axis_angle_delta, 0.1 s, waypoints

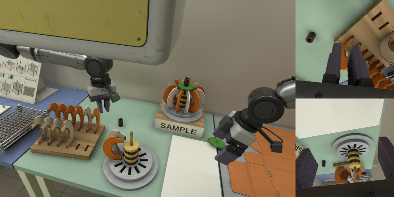R 181 -312 196, 0 34 -94, -100 0 0, 94. L 256 116 190, 0 0 -100, -67 74 0, 14. Base. Camera -245 -170 577, 84 19 -52, 25 -97 6

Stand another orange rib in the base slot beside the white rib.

right position: 0.0 -0.1 -0.1; rotation: -0.42 0.62 -0.66 0.5
left position: 4.9 5.8 -1.2; rotation: 0.00 0.00 -1.00 30.4; gripper: 2.0
base: 0.0 0.0 0.0
